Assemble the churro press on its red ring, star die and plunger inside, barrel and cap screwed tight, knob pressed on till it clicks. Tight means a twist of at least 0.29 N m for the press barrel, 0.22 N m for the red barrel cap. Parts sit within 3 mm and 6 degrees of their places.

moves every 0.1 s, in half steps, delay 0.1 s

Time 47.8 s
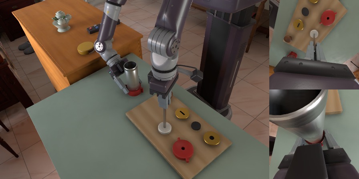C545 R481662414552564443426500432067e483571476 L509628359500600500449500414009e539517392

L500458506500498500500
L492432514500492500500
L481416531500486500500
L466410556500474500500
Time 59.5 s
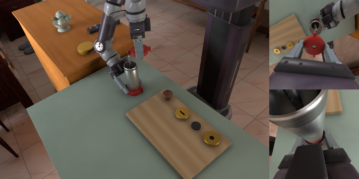C545 R480662414552564443426500432067e483571476 L491614416500600500499500600066e530500427

L459504499
L453506499500500500500
L465512499
L483520500
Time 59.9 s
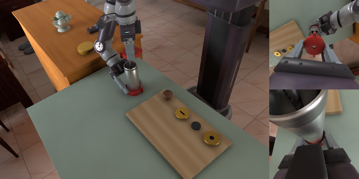C545 R480662414552564443426500432067e483571476 L482616416501600500499500600066e526504427

L496522501
L501520501
L503512503
hold
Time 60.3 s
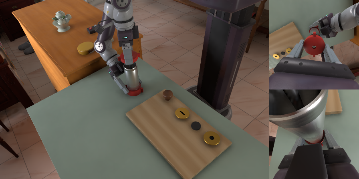C545 R480662414552564443426500432067e483571476 L481620416501600500499500600066e523508427

L501498501
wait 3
L501500501
L501504501
L501508501
L503510500
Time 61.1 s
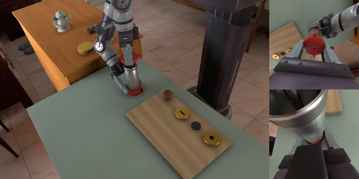C545 R480662414552564443426500432067e483571476 L481621416500600500499500600066e523509426

L503510500
L501510501
L501510501
L503510503
